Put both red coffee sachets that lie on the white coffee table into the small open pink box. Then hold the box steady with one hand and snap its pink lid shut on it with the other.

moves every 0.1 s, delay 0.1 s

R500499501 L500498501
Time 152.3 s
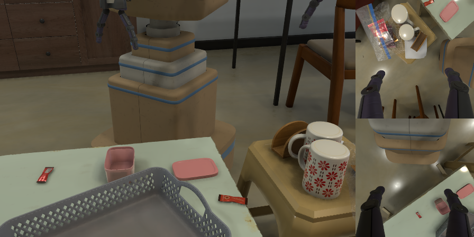C527 R455570508500600500584500446126t500426646i500574647e408487527 L594547452500600500416500554126t500575646i500426647e543461460

hold
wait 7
L499499500499500499500t500499500i500501500
L496503493496499497500t500488500i500512500
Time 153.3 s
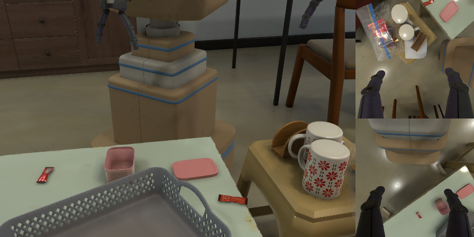C527 R455570508500600500584500446126t500426646i500574647e408487527 L594547451500600500416500554126t500575646i500426647e543461460

L491507484492497495500i500512500
L487511474488496492500t500489500i500511500
L485514469485495490500t500493500i500511500
L485516467484496489500t500494500i500511500
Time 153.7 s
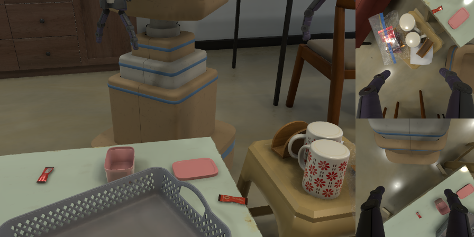C527 R455570508500600500584500446126t500426646i500574647e408487527 L591551443509599488414514550106t500561646i500439647e536463459

L486515469484496489500t500495500i500511500
L486515471483497489500t500494500i500511500
L487515472483498489500t500493500i500511496e464526499
L488515474483499489500t500492499i500511491
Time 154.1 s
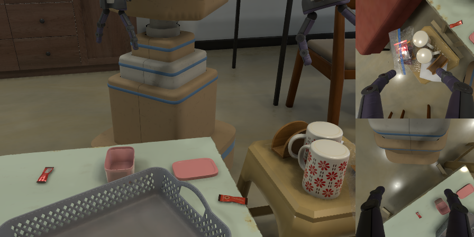C527 R455570508500600500584500446126t500426646i500574647e408487527 L586558429525591467416537540085t500554647i500453647e521471457

L488514476483501489500t500492500i500513485
L489513480483502489500t500492496i500511487
L491512483483504489500t500492494i500510492
L492511487484506490500t500492490i500503497
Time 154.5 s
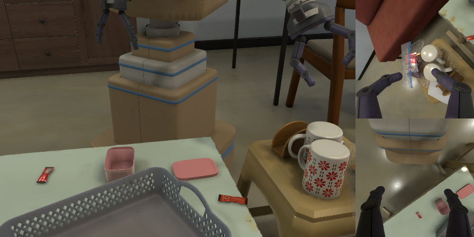C527 R455570508500600500584500446126t500426646i500574647e408487527 L581564419537576447424558530058t500543644i500469632e507485458

L493508491484508491500t500488487i500503499
L494505496485511492500t500490490
L494501500486513492500t500492495i500501500
L494497504489516494500t500499504i500507498e495538510
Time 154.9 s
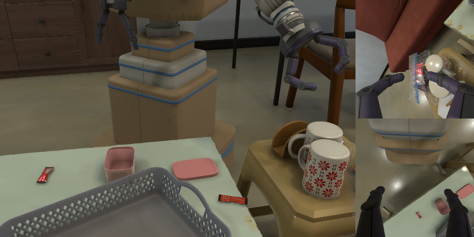C527 R455570508500600500584500446126t500426646i500574647e408487527 L579568415537559428435572525041t500530631i500472630e497505462

L493493507492518497500t500506505i500501500e507520498
L493490507495517499500t500501498e507541510
L491490506498515500500t500498495e503561522
L487490503500515500500t500496496e507558525
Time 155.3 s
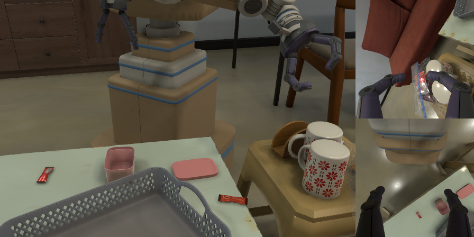C527 R455570508500600500584500446126t500426646i500574647e408487527 L575566417521551417444577532041t500531633i500474630e496521466

L484490501502517501500e513545520
L479494498505518502500t500498500e517539517
L475500495509517502500e518534517
L473504491511516501500e518530517
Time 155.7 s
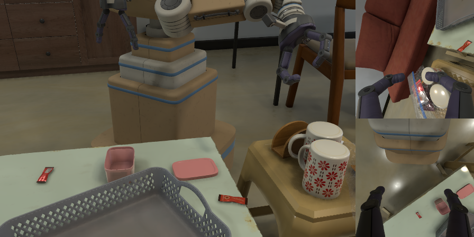C527 R455570508500600500584500446126t500426646i500574647e408487527 L567565417501556417452573549038t500528630i500474630e501544476

L473510489512515499500
L473515488513513497500
L474520487514512496500
L475523486514511495500
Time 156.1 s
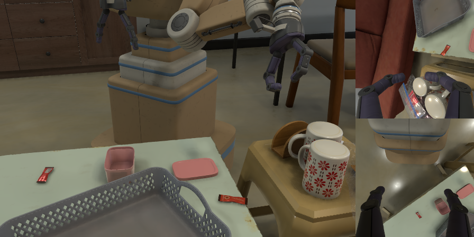C527 R455570508500600500584500446126t500426646i500574647e408487527 L556571413488572431465562570037t500528630i500474630e509556484

L476526486514511494500
L478528488514510492500
L479530489514510491500
L481530490513510492500
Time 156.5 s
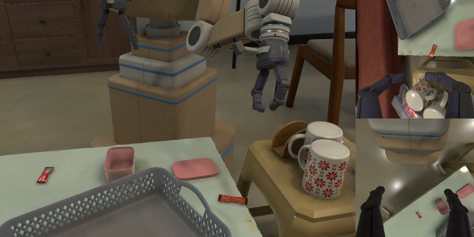C527 R455570508500600500584500446126t500426646i500574647e408487527 L547583408488586450482547586037t500528630i500474630e522564489

L482531490514509491500
L484532490513509491500
L485534492513509490500
L485534492513509490500
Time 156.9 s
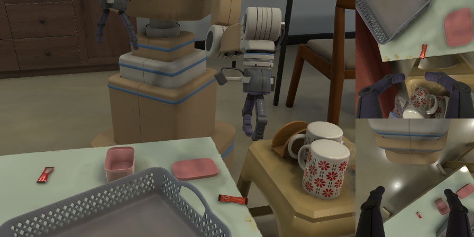C527 R455570508500600500584500446126t500426646i500574647e408487527 L540598405495595471499529596037t500528630i500474630e534565486

L486534493513509489500
L487533494512509489500
L490530496510508491500
L493523498508506493500
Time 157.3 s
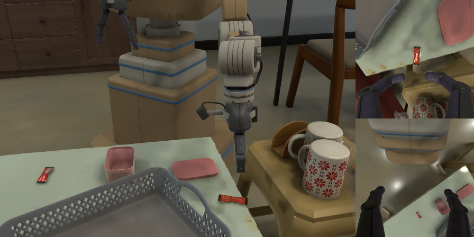C527 R455570508500600500584500446126t500426646i500574647e408487527 L535612403507599487513512598037t500528630i500474630e540560478

L495517499506505495500
L497509500504503496500
L498503501
hold
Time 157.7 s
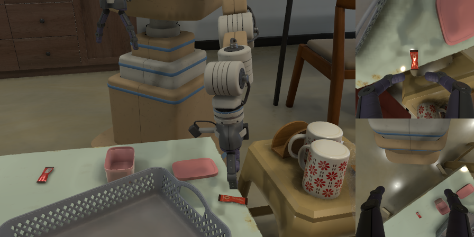C527 R455570508500600500584500446126t500426646i500574647e408487527 L533620403516599497520500598037t500528630i500474630e539554471

hold
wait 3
L500496502
hold
hold
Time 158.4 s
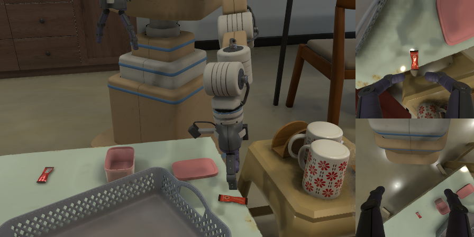C527 R455570508500600500584500446126t500426646i500574647e408487527 L533620403516599497520500598037t500528630i500474630e539554471

hold
L500507502
L500516502
L501521502500501500500
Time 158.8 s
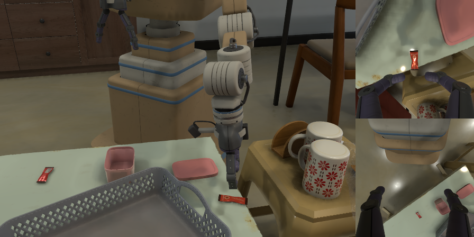C527 R455570508500600500584500446126t500426646i500574647e408487527 L533621403515599497521500598037t500528630i500474630e539554471

L501520501
L501519501
L500516501
L499509501
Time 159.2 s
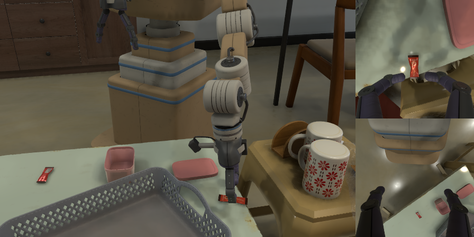C527 R455570508500600500584500446126t500426646i500574647e408487527 L534631403516599497521500598037t500528630i500474630e538552468

hold
hold
hold
hold
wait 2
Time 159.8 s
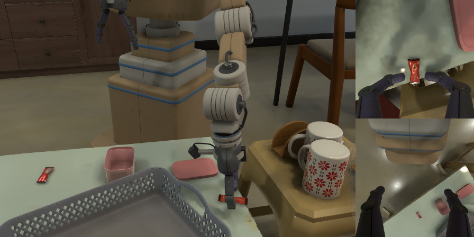C527 R455570508500600500584500446126t500426646i500574647e408487527 L533634403515599497521500598037t500528630i500474630e537550467

L501497503
hold
hold
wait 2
L499500501
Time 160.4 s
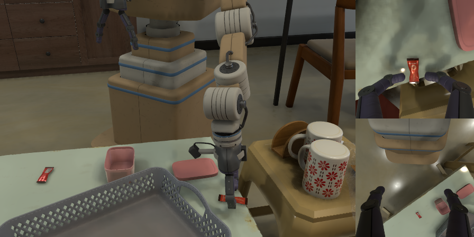C527 R455570508500600500584500446126t500426646i500574647e408487527 L534633403515599497521500598037t500528630i500474630e538551468

L499502501
L500503502
L501503502
L500503502500500501500
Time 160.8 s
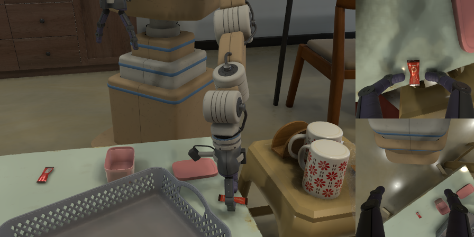C527 R455570508500600500584500446126t500426646i500574647e408487527 L533635403515599497521500598037t500528630i500474630e537549466

L500497502500500500500
Li500499501
Li500499501
hold
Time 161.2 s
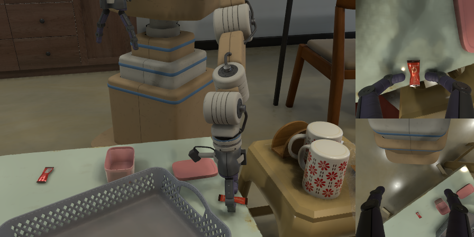C527 R455570508500600500584500446126t500426646i500574647e408487527 L533636403515599497521500598037t500527630i500474630e536549466

hold
Li500499501
Lt500497500i500502501
Lt500495500i500505500
Lt500495500i500505500
Li500505500
Lt500498500i500505500
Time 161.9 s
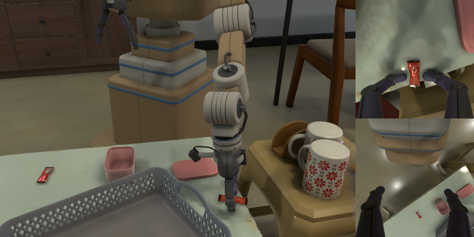C527 R455570508500600500584500446126t500426646i500574647e408487527 L533636403515599497521500598028t500523630i500478630e536549466

Lt500498500i500505500
Lt500503500i500505500
Lt500503500i500505500
Li500505500
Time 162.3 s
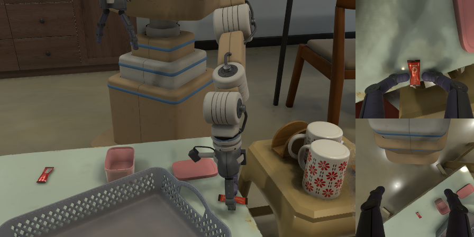C527 R455570508500600500584500446126t500426646i500574647e408487527 L533636403515599497521500598022t500522630i500483630e536549466

Li500505500
Li500505500
Li500505500
Li500505500
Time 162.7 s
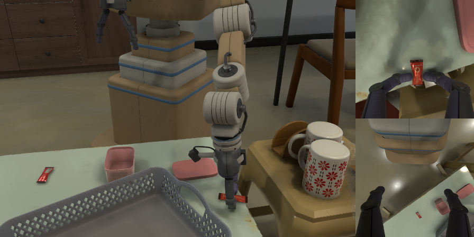C527 R455570508500600500584500446126t500426646i500574647e408487527 L533636403515599497521500598018t500524630i500489630e536549466

Li500505500
Li500505500
Li500505500
Li500505500
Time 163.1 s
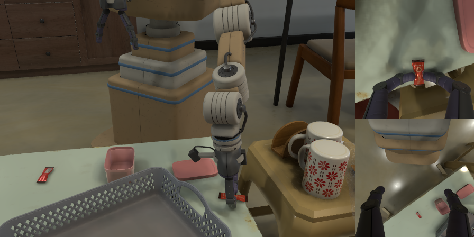C527 R455570508500600500584500446126t500426646i500574647e408487527 L533636403515599497521500598013t500524630i500494631e536549466

Lt500498500i500503500
Lt500493499i500503498
Lt500491498i500506496
Lt500491498i500507496
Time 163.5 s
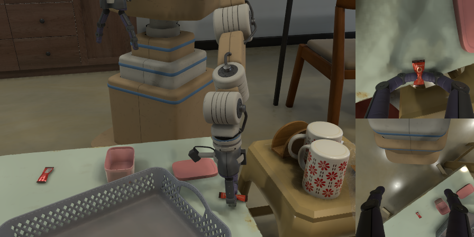C527 R455570508500600500584500446126t500426646i500574647e408487527 L533636403515599497521500598006t500520630i500498630e536549466

hold
Lt500495499i500506498
Li500506497
Lt500494498i500507496
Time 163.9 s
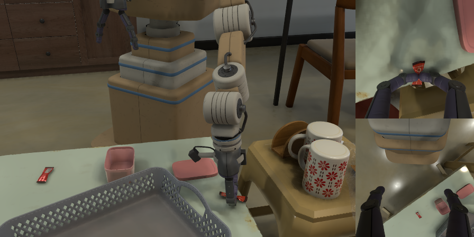C527 R455570508500600500584500446126t500426646i500574647e408487527 L533636403515599497521500598000t500516629i500500630e536549466

hold
Lt500494498i500507496
hold
L500496502t500495498
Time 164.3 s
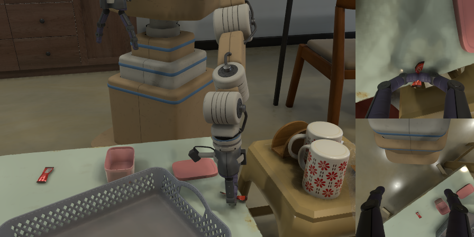C527 R455570508500600500584500446126t500426646i500574647e408487527 L533636403515599497521500598000t500514629i500501630e536549466

L499491502
L498484503
L493474505500501501500
L487467508500504501500
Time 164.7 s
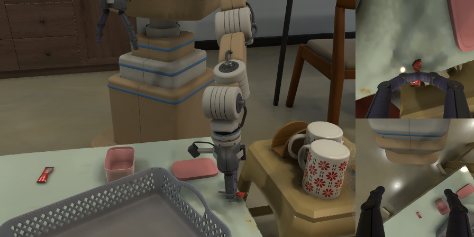C527 R455570508500600500584500446126t500426646i500574647e408487527 L533633403515599497521500598000t500513630i500501630e537551468

L477464511501510501500
L466464515502516501500
L459470518502522502500
L455477520503526502500
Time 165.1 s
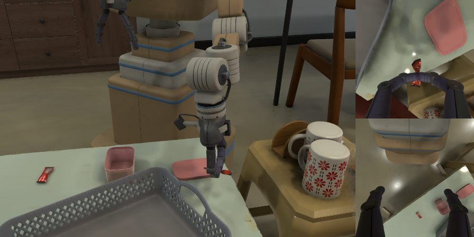C527 R455570508500600500584500446126t500426646i500574647e408487527 L522618408513599495537499593000t500513630i500501631e536557474

L454484520503528502500t500495497
L453487519503528502500
L454492519503528503500
L454495519503528503500
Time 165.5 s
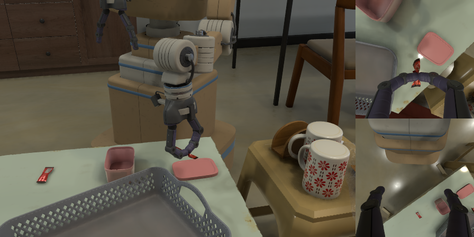C527 R455570508500600500584500446126t500426646i500574647e408487527 L503612415508600495570498571000t500513630i500501630e527559479

L454499519503528502500
L454501519503528502500
L453504519503528503500
L453508520503527503500
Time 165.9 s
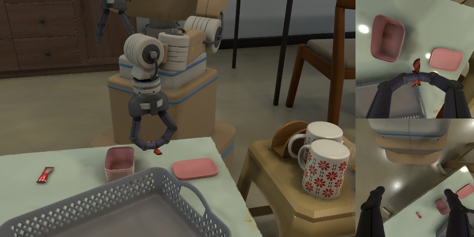C527 R455570508500600500584500446126t500426646i500574647e408487527 L487613422504600496590498543000t500513630i500501631e519558480

L458512518502523503500
L467513514502517502500
L476515511501510502500
L485514507500505501500
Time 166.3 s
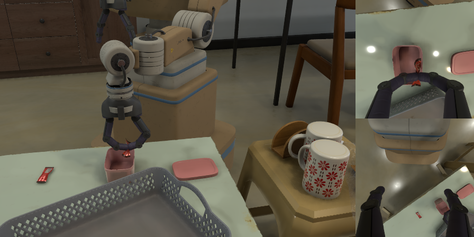C527 R455570508500600500584500446126t500426646i500574647e408487527 L468618429500600500600500509000t500513630i500501631e512554479

L493511504
L497507502
L499503501
hold
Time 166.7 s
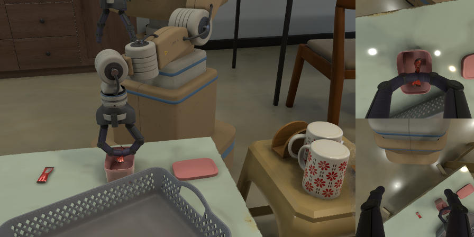C527 R455570508500600500584500446126t500426646i500574647e408487527 L465624431500600500600500506000t500513630i500501631e510552477

hold
hold
hold
hold
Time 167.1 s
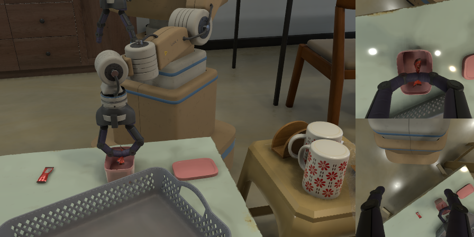C527 R455570508500600500584500446126t500426646i500574647e408487527 L465624431500600500600500507000t500513630i500501631e510552477

hold
hold
hold
hold
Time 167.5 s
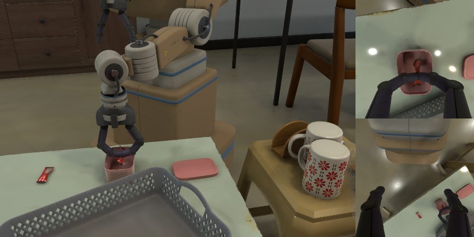C527 R455570508500600500584500446126t500426646i500574647e408487527 L465624431500600500600500507000t500513630i500501631e510552477

hold
hold
hold
hold
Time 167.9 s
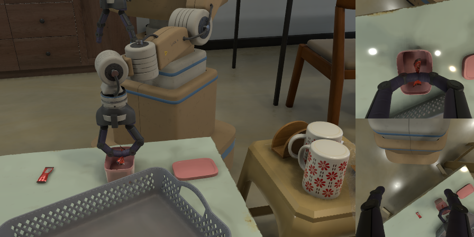C527 R455570508500600500584500446126t500426646i500574647e408487527 L465624431500600500600500507000t500513630i500501631e510552477

hold
hold
hold
hold
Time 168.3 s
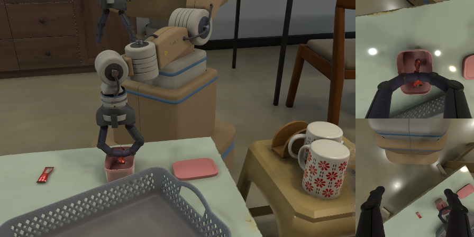C527 R455570508500600500584500446126t500426646i500574647e408487527 L465624431500600500600500507000t500513630i500501630e510552477

hold
hold
hold
hold
